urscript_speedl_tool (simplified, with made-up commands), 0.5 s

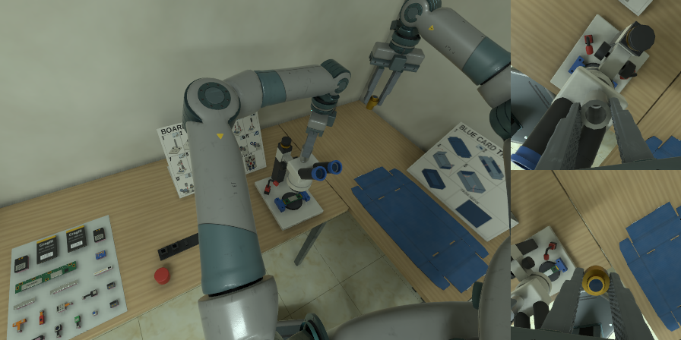R 420 450 694, 0 100 0, 98 0 -21, 32. L 218 580 581, 0 100 1, 31 -1 95, 36. Base. Camera 909, 6 77 64, 100 -8 0

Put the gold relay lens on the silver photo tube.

right: speedl(in_tool([0.000, 0.000, 0.000, 0.00, 0.00, 0.00]), a=5)
right: rq_move(255)
left: speedl(in_tool([0.000, 0.001, 0.017, 0.00, 0.00, 0.00]), a=5)
left: rq_move(203)
set_base([0.000, 0.000, 0.000])
